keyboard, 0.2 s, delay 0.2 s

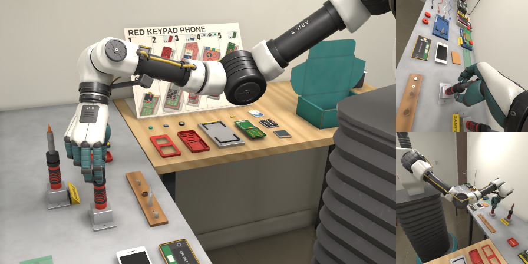R -188 463 784, 0 100 0, -7 1 -100, 31, tips 15 24 125, 24 69 125, 7 69 125, -10 40 66, -21 39 60. Base. Camera 583, 1 42 91, 100 -3 0

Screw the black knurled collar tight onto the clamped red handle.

> s1 q3
